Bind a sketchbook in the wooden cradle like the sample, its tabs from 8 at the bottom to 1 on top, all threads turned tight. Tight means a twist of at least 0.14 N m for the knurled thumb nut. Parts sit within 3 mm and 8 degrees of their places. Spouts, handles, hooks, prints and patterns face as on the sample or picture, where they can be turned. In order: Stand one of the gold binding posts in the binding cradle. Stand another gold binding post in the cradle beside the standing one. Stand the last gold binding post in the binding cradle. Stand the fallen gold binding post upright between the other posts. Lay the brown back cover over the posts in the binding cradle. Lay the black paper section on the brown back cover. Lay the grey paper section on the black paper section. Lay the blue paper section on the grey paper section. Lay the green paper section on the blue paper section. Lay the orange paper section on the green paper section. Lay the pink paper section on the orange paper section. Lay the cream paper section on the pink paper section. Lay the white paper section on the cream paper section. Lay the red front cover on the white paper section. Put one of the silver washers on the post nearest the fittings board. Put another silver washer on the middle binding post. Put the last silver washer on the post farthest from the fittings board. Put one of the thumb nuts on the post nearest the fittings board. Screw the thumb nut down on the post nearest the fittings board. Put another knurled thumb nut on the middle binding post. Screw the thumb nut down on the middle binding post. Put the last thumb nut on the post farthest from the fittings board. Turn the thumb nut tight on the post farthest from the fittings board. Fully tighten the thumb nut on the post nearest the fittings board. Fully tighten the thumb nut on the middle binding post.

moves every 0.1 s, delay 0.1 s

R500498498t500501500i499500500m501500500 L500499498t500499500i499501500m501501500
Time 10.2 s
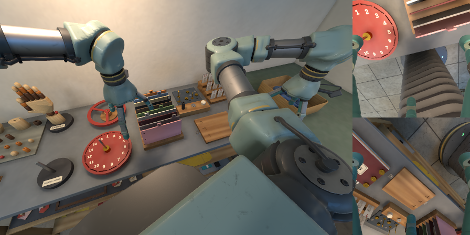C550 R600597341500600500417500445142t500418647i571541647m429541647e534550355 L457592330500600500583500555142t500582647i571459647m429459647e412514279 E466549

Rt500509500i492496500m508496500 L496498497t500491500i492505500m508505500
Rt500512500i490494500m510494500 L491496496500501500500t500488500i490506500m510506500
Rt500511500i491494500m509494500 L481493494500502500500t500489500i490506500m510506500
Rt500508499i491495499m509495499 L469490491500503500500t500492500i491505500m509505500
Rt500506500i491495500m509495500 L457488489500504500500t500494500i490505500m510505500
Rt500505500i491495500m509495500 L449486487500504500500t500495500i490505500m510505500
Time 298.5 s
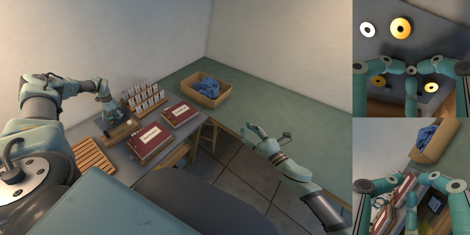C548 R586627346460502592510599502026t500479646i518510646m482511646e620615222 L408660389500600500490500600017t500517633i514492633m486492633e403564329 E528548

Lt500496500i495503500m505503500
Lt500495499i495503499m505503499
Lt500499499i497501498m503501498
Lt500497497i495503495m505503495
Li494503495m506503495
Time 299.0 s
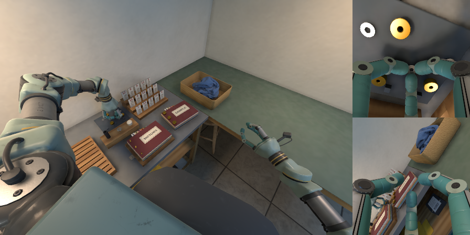C548 R586627346460502592510599502026t500479646i518510646m482511646e620615222 L408660390500600500490500600011t500514634i511494634m489494634e403564329 E528548

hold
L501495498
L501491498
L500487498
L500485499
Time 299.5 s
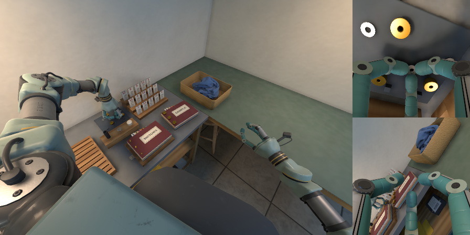C548 R586627346460502592510599502026t500479646i518510646m482511646e620615222 L408659389500600500490500600011t500515633i512494633m489494633e402563328 E528548

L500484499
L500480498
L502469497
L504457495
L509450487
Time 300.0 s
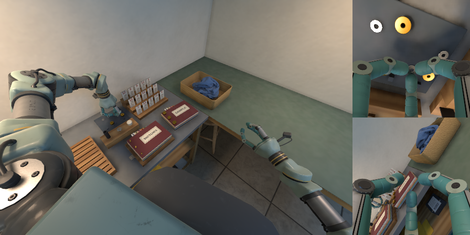C548 R586627346460502592510599502026t500479646i518510646m482511646e620615222 L408650389500600500490500600011t500515633i512494633m489494633e398558326 E528548

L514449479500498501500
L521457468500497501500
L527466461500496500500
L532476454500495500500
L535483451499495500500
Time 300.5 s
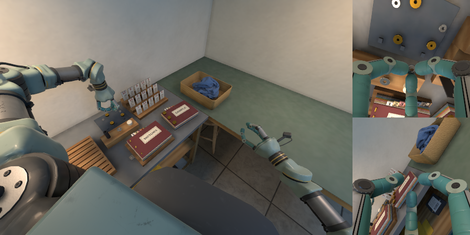C548 R586627346460502592510599502026t500479646i518510646m482511646e620615222 L416632379500600501487499599011t500515633i512494633m489494633e388552315 E528548

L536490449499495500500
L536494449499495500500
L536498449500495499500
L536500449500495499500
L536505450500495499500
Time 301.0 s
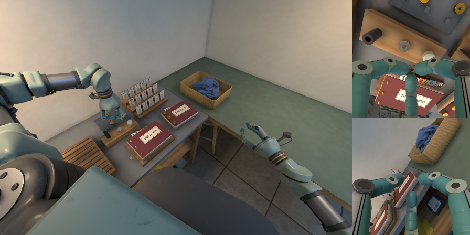C548 R582624348461502592510599502026t500479646i518510646m482511646e615612224 L427627361499600501480499598011t500515633i512494633m489494633e378551312 E528548

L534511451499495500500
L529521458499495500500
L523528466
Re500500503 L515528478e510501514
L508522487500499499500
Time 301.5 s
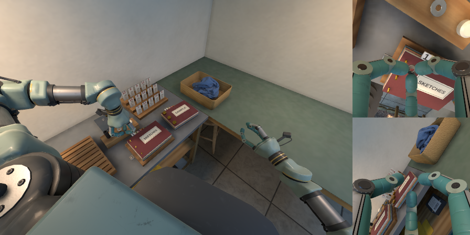C548 R582624348461502592510599502026t500479646i518510646m482511646e615612225 L439633345499600500474500596011t500515633i512494633m489494633e380552314 E528548

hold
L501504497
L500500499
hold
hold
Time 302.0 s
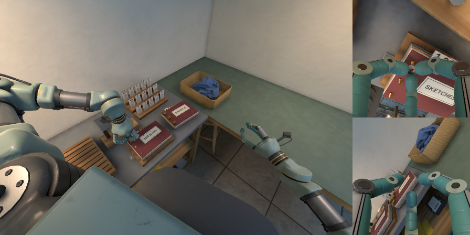C548 R582624348461502592510599502026t500479646i518510646m482511646e616612225 L441639342500600500473500596011t500515633i512494633m489494633e381552316 E528548

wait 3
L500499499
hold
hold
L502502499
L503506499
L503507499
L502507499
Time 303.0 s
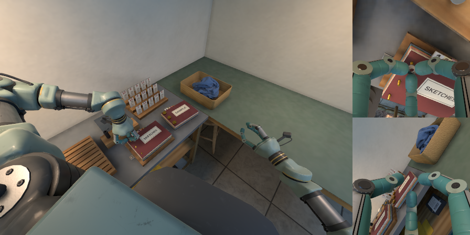C548 R582624348461502592510599502026t500479646i518510646m482511646e616612225 L441641342500600500473500596011t500515633i512494633m489494633e382552317 E528548

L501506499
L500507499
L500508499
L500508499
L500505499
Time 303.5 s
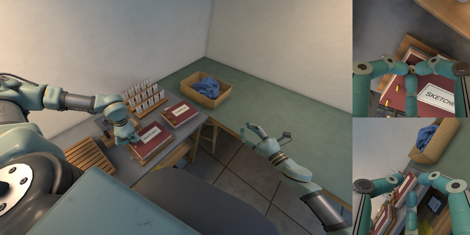C548 R582624348461502592510599502026t500479646i518510646m482511646e616612225 L441645342500600500473500596011t500515633i512494633m489494633e383553319 E528548

hold
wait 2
Lt500498499i497501498m503501498
L500498499t500499500i499500500m501500500
Lt500502500i501499500m499499500
L500496499t500503500i503499500m497498500
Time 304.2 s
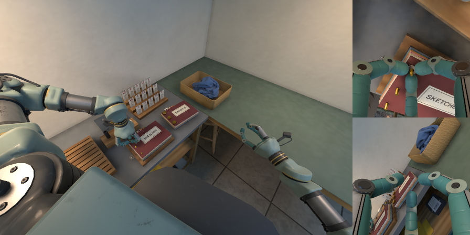C548 R582624348461502592510599502026t500479646i518510646m482511646e615612225 L441645342500600500473500596011t500515633i512493633m489494634e383553319 E528548

L500493499t500505500i504498500m496498500
L500488499t500507500i507496500m492496500
L501482499t500504500m494497500
L501478499500497500500m496498499
L501482499500478500500i501499499
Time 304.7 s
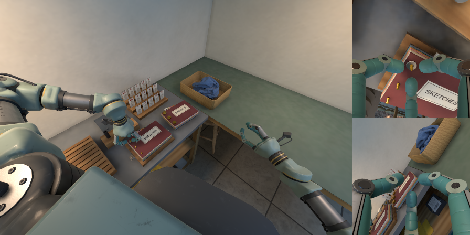C548 R582624348461502592510599502026t500479646i518510646m482511646e616612225 L441642342500600500473500596026t500521633i518490633m482490633e383553318 E528548

L500489498500456500500
L500495499500439501500
L500498499500432501500
L500499499500431500500
L500498499500434500500
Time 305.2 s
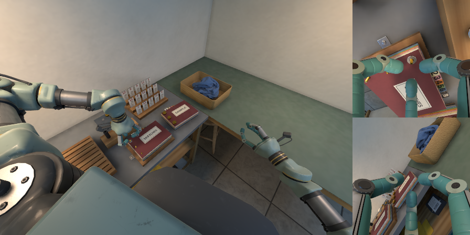C548 R582624348461502592510599502026t500479646i518510646m482511646e616612225 L441638342500600500417500556027t500521633i518489632m481490633e382552317 E528548

L498492500500452500500
L495485503500471500500
L487477510500484500500
L479473517500487500500
L471475523500485500500
